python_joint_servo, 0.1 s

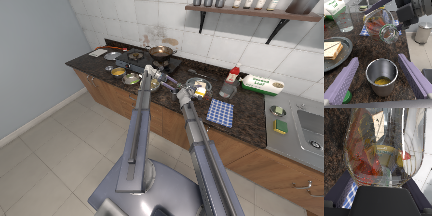R joints -36 95 84 -58 -55 -20, 727 115 1002, 87 -23 -44, 43 -10 90, 74. L joints 30 131 159 65 -108 82, 689 299 1010, 16 -90 -40, -98 -18 0, 80. Torso joints 617. Camera 28 39 1564, 56 32 -77, 49 -87 0
right.servo_j([-0.625, 0.095, 0.084, -1.009, -0.961, -0.357])
right.gripper.move(0.074)
left.servo_j([0.519, 0.131, 0.159, 1.135, -1.881, 1.428])
left.gripper.move(0.080)
torso.move(0.617)

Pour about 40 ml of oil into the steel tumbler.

right.servo_j([-0.616, 0.083, 0.072, -0.963, -0.826, -0.299])
right.gripper.move(0.071)
